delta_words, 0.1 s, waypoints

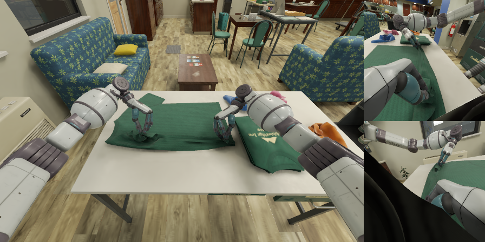R 220 590 476, -1 72 -70, -100 1 2, 0, tips 20 48 152, 33 55 152, 6 63 154. L -203 569 501, 0 79 -62, -99 -6 -8, 0, tips 19 -45 153, 25 -64 155, 6 -60 153. Base. Head 0 45. Camera 1435, 0 71 71, 100 0 0

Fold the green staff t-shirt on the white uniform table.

R down 8 away 4 tipaway 0t504523491i496491495m501493496 L down 15 away 13 tipnear 1 cw 1 open 1t505475490i503518492m501506496 B500500500 E503498
